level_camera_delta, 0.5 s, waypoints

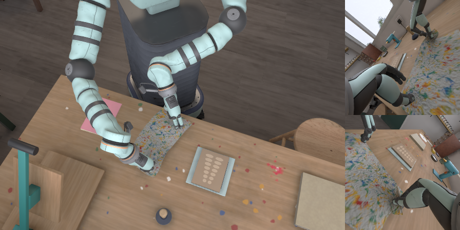R -88 938 288, -15 99 7, 89 17 -41, 0, tips 22 35 105, 14 42 105, 4 36 103. L 14 928 454, 7 99 -12, -48 14 87, 36, tips 13 -15 104, 18 -64 105, 3 -64 106. Camera 968, 1 89 46, 100 -1 0

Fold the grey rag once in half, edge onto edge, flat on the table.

R500500500t492520492i503487495m500500500 L506498494500500500501t499501500i500499500m500500500
